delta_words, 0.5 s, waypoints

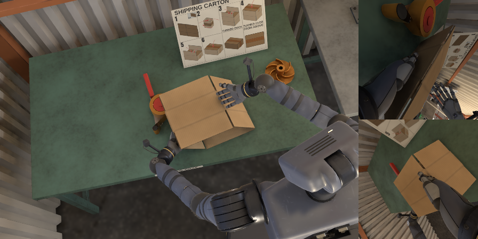R -33 1428 666, -95 14 -29, 0 89 45, 29, tips 56 104 74, 26 141 101, 5 155 100, -18 145 97, -40 123 85. L -144 1562 603, 79 -32 52, 8 -79 -61, 29, tips 55 -104 74, 27 -142 99, 4 -154 102, -17 -142 101, -40 -123 85. Base. Camera 1674, -11 92 37, 99 12 0

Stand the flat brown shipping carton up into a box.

R right 89 up 27 away 40 tipaway 4 cw 6 tipright 11 close 2t500500500i501503496m500496504r500500501l500500500 L right 18 away 17 tipnear 9 cw 10 tipleft 8 close 1t502500501i500501500m501500499r499497497l500500500 B500500500
